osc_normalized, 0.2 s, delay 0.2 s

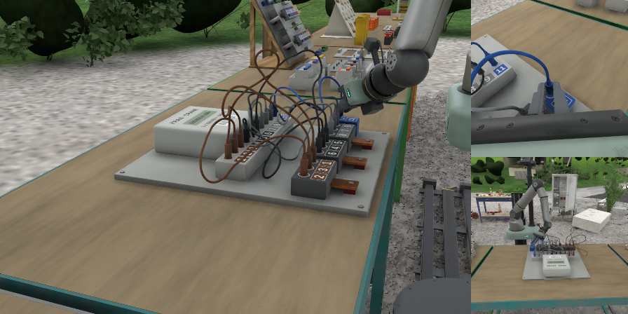R 364 193 875, 60 -59 -55, -70 -71 0, 11. Base. Camera 195 1307 1170, 34 -87 -35, -93 -36 -1

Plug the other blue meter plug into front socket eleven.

[0.000, 0.000, -0.013, 0.000, 0.000, 0.000, 1.00, 0.000, 0.000, 0.000]
